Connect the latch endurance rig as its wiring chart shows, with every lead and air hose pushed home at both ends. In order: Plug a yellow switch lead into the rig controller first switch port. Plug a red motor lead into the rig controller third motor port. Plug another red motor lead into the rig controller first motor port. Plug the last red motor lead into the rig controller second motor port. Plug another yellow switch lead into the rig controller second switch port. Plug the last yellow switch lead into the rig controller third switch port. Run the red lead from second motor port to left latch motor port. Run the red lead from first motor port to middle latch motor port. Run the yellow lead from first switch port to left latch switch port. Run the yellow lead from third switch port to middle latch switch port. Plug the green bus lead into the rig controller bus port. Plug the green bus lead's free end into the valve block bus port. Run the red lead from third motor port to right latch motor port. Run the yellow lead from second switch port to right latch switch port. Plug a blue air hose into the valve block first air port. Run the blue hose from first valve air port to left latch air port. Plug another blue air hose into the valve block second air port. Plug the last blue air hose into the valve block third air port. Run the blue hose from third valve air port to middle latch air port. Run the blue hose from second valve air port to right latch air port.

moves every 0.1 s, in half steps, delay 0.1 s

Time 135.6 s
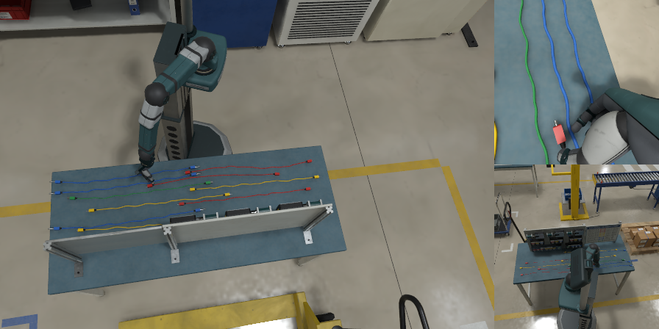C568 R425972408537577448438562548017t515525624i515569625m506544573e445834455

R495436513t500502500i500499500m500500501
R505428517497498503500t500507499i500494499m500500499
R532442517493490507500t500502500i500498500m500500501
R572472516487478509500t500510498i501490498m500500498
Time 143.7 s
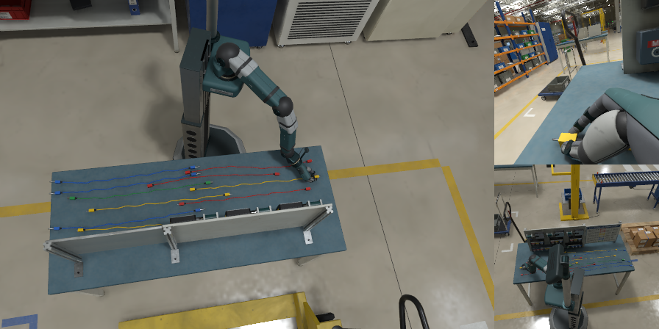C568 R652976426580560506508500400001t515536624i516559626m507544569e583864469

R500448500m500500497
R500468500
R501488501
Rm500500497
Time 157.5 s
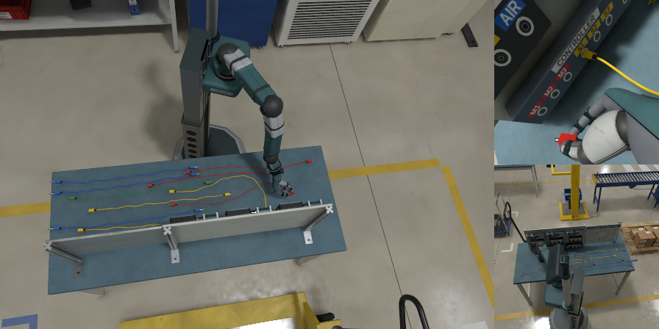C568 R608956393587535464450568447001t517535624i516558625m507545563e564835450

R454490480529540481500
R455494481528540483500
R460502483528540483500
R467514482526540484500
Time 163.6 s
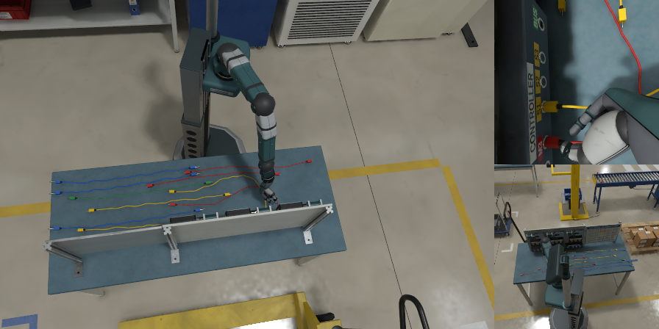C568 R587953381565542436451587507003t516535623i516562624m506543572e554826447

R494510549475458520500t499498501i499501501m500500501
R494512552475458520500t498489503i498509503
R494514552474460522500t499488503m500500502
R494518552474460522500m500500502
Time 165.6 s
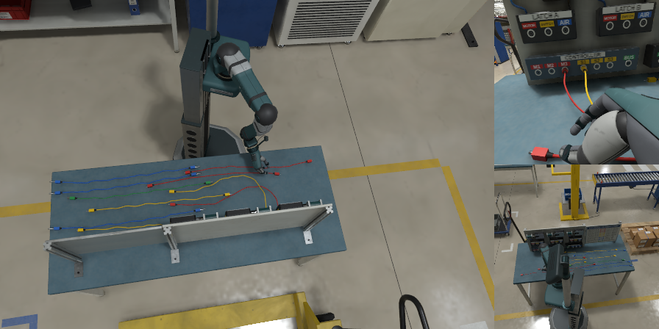C568 R581967430570570483476500403009t515530624i515564625m506543574e561848447

R526512498497494500500t500504499i501496499m500500499
R548524496494488500500t499500500i500501500m499500500
R558532495494486500500t500503499i500497499m500500499
R553536495497488500500t500506499i500495499m500500497
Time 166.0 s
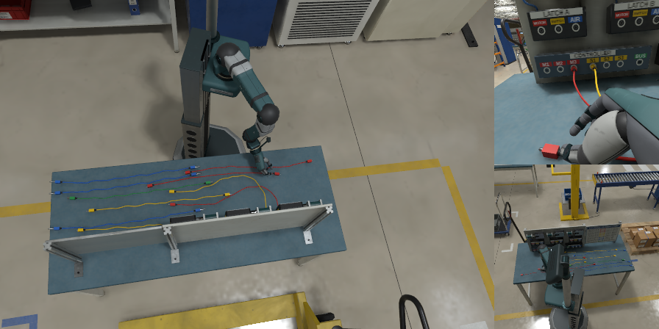C568 R588971429571569485482497402007t515531624i516563625m506543574e563850449

R536534497497492500500t501511497i501490497
R518530499i502491498m500500497
R507518499t500493502i499506502m500500502
Ri499504503m500500504
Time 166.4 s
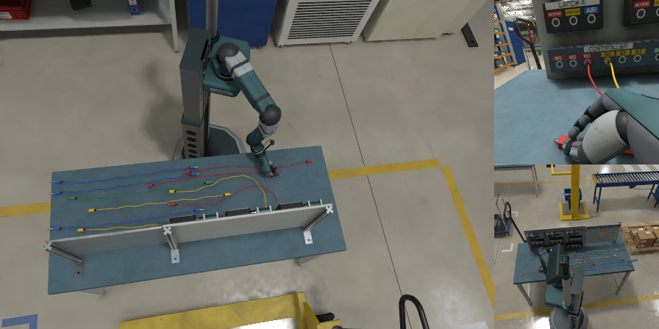C568 R595976429572568487486495401000t517538622i517556623m506543571e567857452

R503512500t498493502i498503502
Rt499500500i499503501
Rt500510498i501493498m500500499
Rt499511497i501492497m500500497
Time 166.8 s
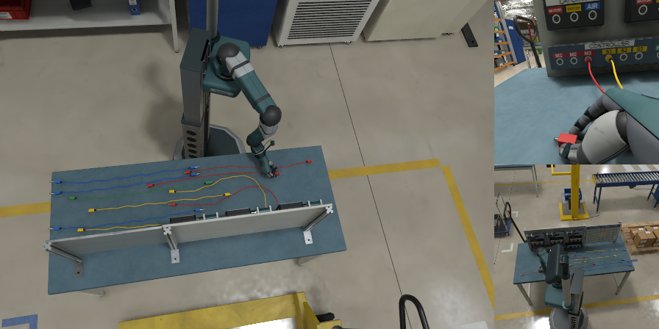C568 R595978429571569488487496401005t516532624i516560625m506543575e567858452

Rt500510497i501492497
R500496500t500510497i501491497m500500497
R500480500t501511497i502490497m500500497
R500460500t501511497i502489496m500500497
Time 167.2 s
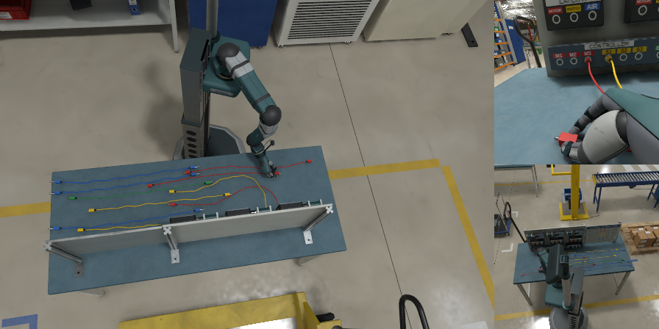C568 R595977429571569488487496401001t516535624i516559625m506544571e567858452

R500448500m500500497
R500448500
R500466500t502513496i502488496m500500497
Rt501512496i501490496m500500497
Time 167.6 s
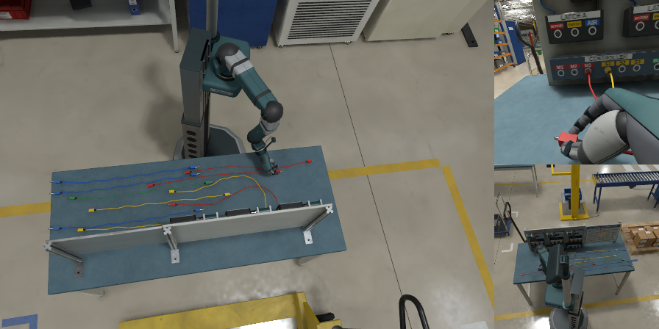C568 R595967429571569487487496401001t516535624i516559625m507544568e567848452

R501500501m500500497
Rm500500497
hold
hold
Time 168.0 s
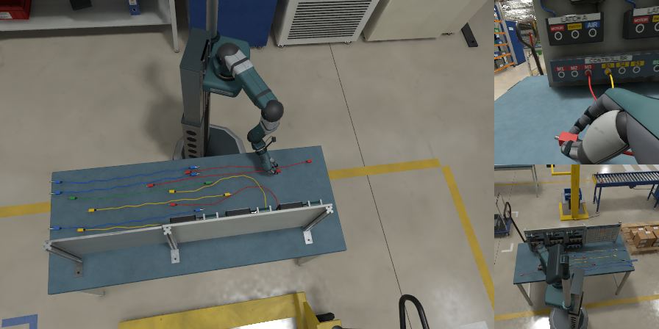C568 R595966429571569488487496401001t516535624i516559624m507544564e567847452

Rt501511497i502489497m500501499
hold
R506496489509506495500t501513495i502486495
R512490472520518484500t502514495
R516486461529526476500t502517494i503483494
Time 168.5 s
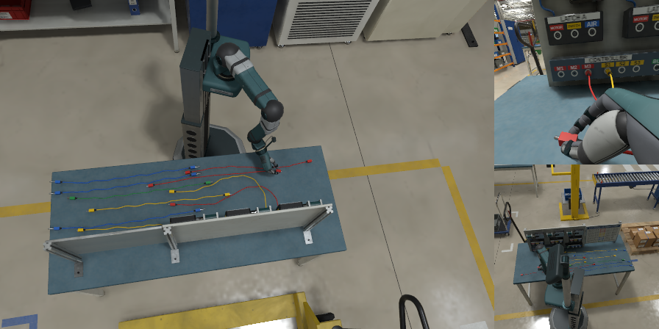C568 R595966428572568488485498401001t516536624i516559625m507545563e567846452

R517484457534530475500t502515495i503485495
R520482457534530475500
R520482457534532475500t502518493i503481492
R517484457534532475500t502522491i503478490
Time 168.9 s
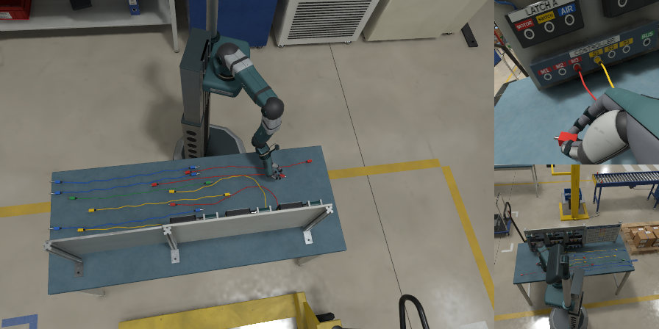C568 R600962419581556486468525409001t516536624i517559625m507545563e567840451

R519482455532532476500t503525489i504475488
R519484455532534476500t504528487i504472486
R520484457534534477500t505530486i505470485
R520486457532534479500t504531485i506470484
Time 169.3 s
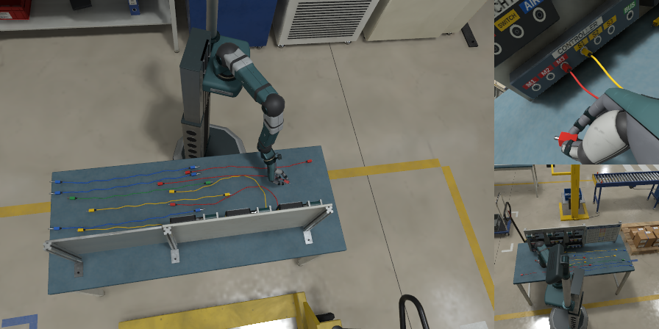C568 R604959410587545478455552428001t516536624i516559625m507545563e566835452

R520488457531536477500t504532485i506469484
R522494458531536480500t505532484i507469483
R522496458531536480500
R522502458531538480500
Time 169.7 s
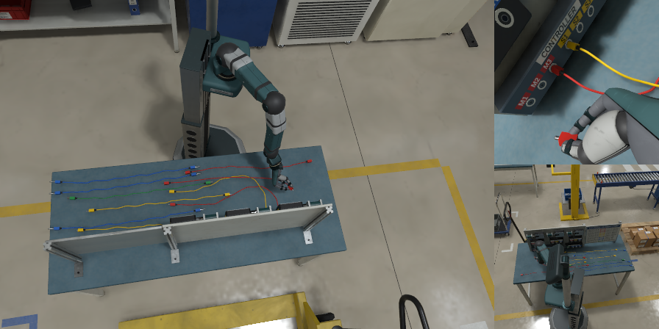C568 R609956401586537465450574455000t516536624i516559625m507545563e567832453

R522512458531540480500
R523520451528538483500
R522526441523532487500
R518524440516524491500
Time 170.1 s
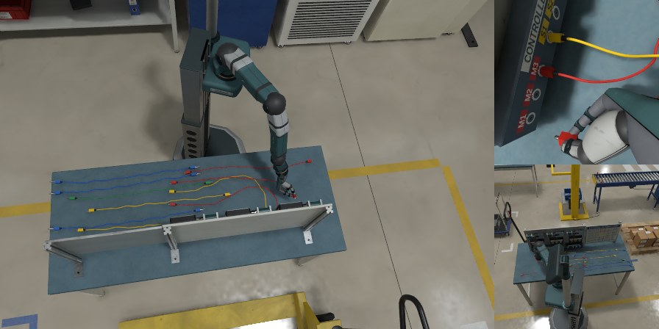C568 R614958391579534449454588487000t517537624i516559625m507545563e567835453

R511520444507514496500
R506512459501506499500
hold
Rt503529487i506471486
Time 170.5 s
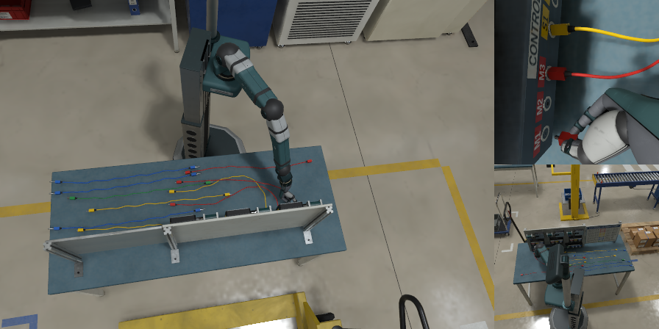C568 R617963379574535442456590499000t517537624i516559625m507545563e567844451

R497500500t502522491i504478490m500501499
R499500499t501514495i502485494
hold
Ri501485494
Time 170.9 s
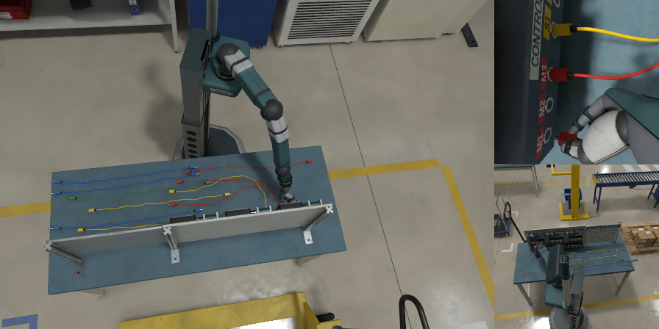C568 R617963379573535442456590499001t516536624i517559625m507546562e566845451

Rm500499501
hold
R502500493499502499500
R504502483499504496500
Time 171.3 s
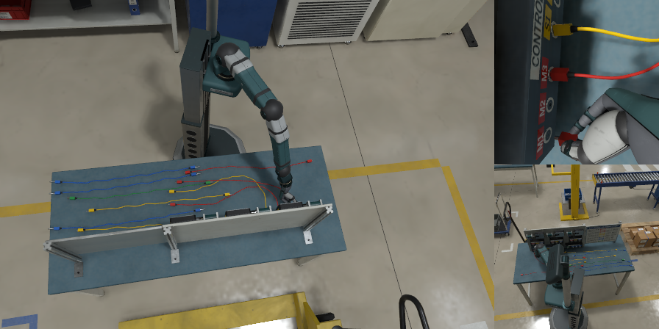C568 R617963379573535442456590498001t516536624i516559625m507545562e566845451

R502502479497504497500
R502500482
Rt503516494i503484494
R502498493t504520493i504480492
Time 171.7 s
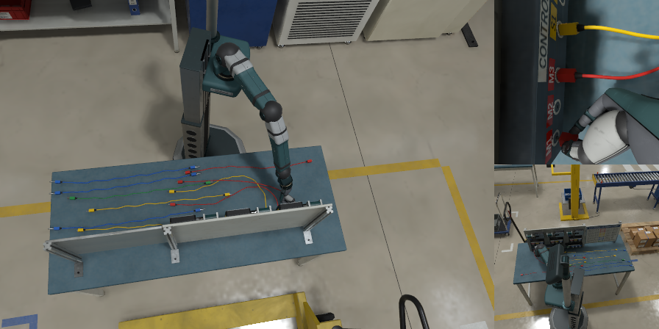C568 R617963375573533440458591498001t515536624i516559625m507545563e566847451

Rt504523491i504477490
Rt504526488i504473487
Rt505528486i503470484
Rt506531484i504467482
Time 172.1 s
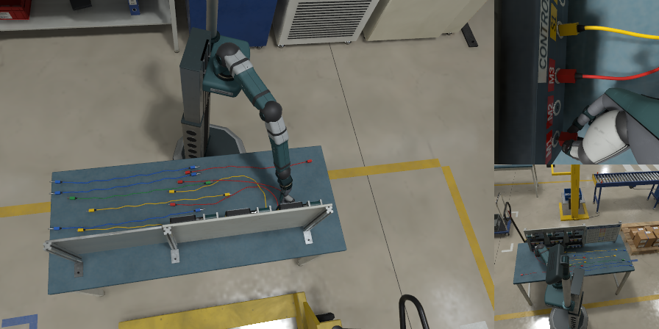C568 R617963375573533440458591499000t515537623i518559625m507545563e566847451

R506496492508506500500
R508492488520512504500
R508490482521514505500i507468483
R508492476517510504500
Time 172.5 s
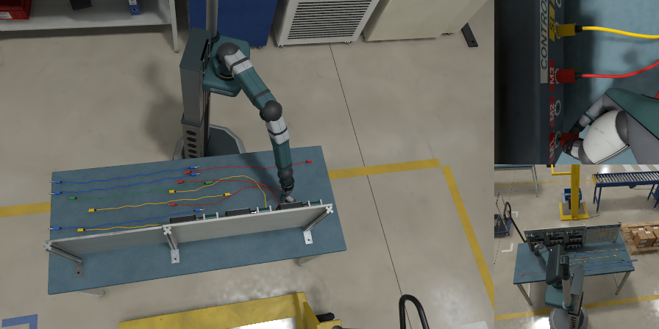C568 R617962374569539439457590509000t514537623i516559625m507545563e566847451

R508496476510506502500
hold
Rt510530485
hold
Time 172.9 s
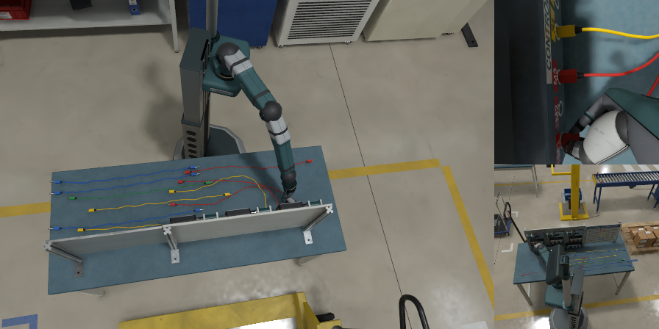C568 R617962373566545439455588516000t512538623i516560625m507545563e566848451

hold
R503498492
R500500497500500500500t509526488i505472487
R501500499t504511496i502488496
Rt500499500i500501500
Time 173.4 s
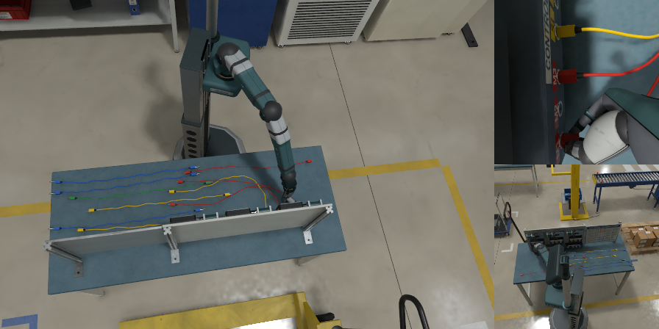C568 R617962373566544440455588516000t513538623i516560625m507545563e566847451

Rt499497500i499503500
Rt500496500i500504500
Rt501493501i499505500m500499504
Rt502493501
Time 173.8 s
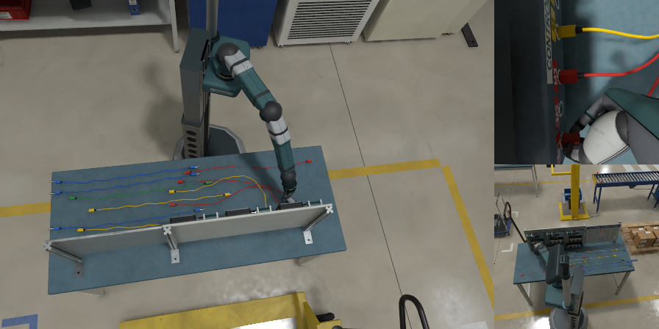C568 R617962373566544439455588516004t512535623i516563625m507545563e566847451

Rt502495501i500501500m500499508
Ri500499500
hold
R500500500m499500502
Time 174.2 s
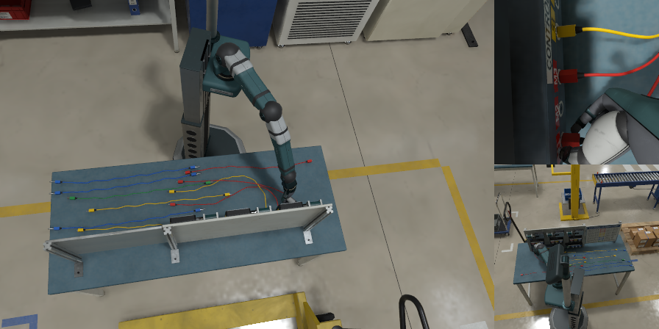C568 R617962373566545440455588516011t514528624i515566625m507543570e566847451

Rm499500502
Rm500500502
R499500501t501499501m500500502
R485490516
R469478534t501500500i500499500
R466462545494492503500t500502500
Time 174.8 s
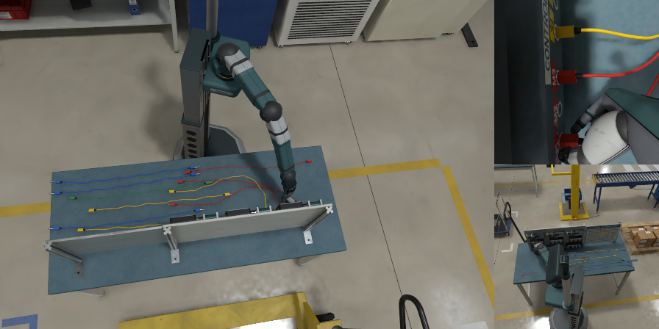C568 R616962374566545440455588516012t515527625i515566626m506543574e566845451

R474452548487480504500i500498500
R491462549480468508500t500502500
R506484551477460510500
R515500554474458510500
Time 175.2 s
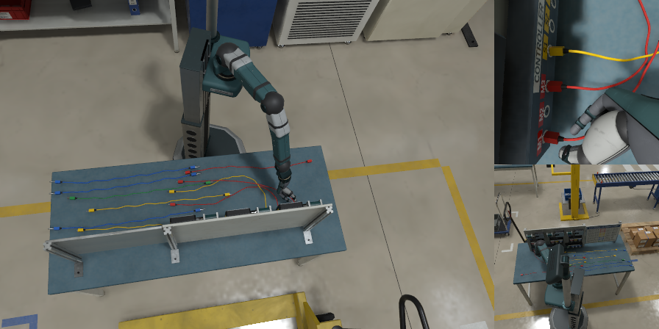C568 R611953384572542445452587502010t515529625i515564626m506543574e565831452

R516508556471458510500
R516512559471458510500
R517514560473458512500
R517516560473460512500
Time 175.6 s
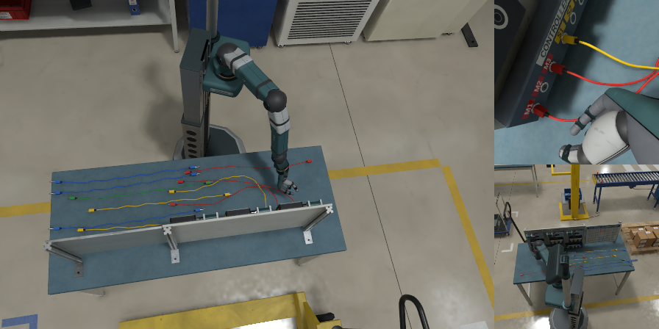C568 R615954396584539461449580470009t515530625i515564626m506543574e568830454

R517516560470460511500
R519516562470460511500
R520516560470462511500
R519516562470462511500
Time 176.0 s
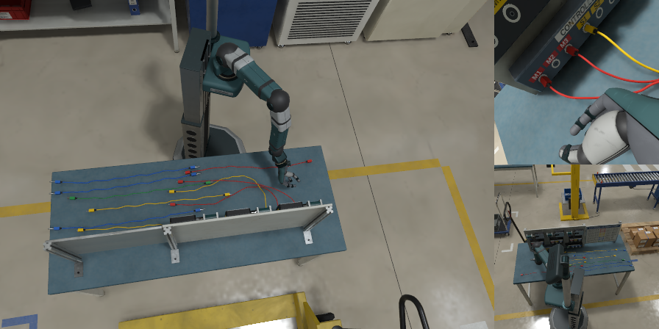C568 R618957409589540478455566439009t515530625i515564626m506543574e572833456

R520514560467462511500
R520516560467462511500
R520516560467464511500
R520516563467464511500
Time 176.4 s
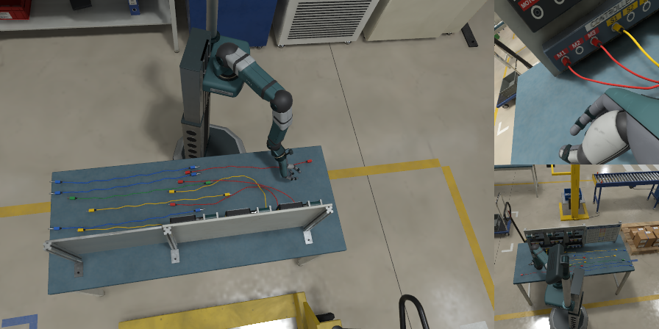C568 R622961422589546493470545416009t515530625i515564626m506543574e576839459

R520514563465464513500
R521514562464466511500
R521514562463466510500
R520514560466468510500
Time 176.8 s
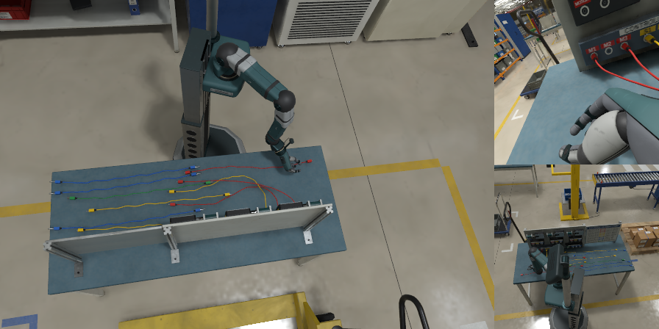C568 R626964436584554503491519402009t515530625i515564626m506543574e581845464

R517512557467470509500
R514508539477480505500
hold
hold
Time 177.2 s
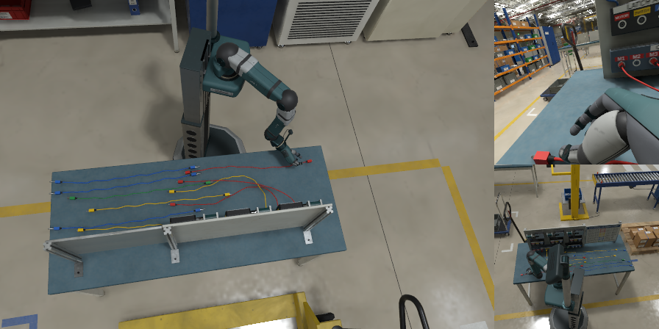C568 R629967446580560506511496401009t515530625i515564626m506543574e585851469

hold
R525514507503496500500
R549526512504494502500
R559534514506492500500
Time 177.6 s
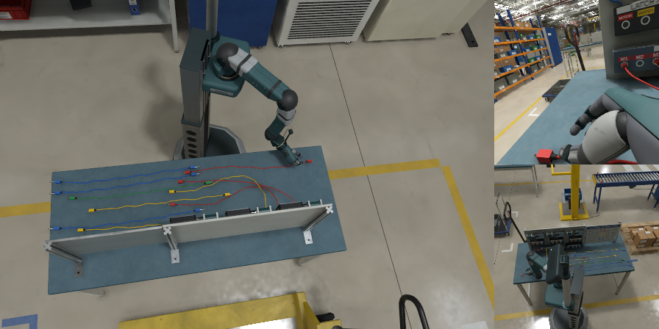C568 R631968447580560508512497401009t515530625i515564626m506543574e586852470

R553534511506494500500
R535536506504496502500
R520530504
R507518502
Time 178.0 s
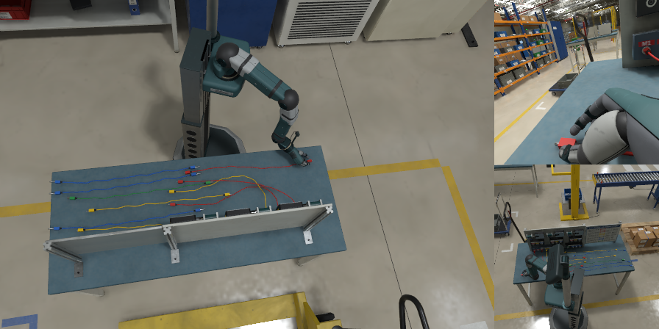C568 R642976450579560513516500401009t515530625i515564626m506543574e588859474

R500506500500500500500
hold
Rt499506500i500494500
hold
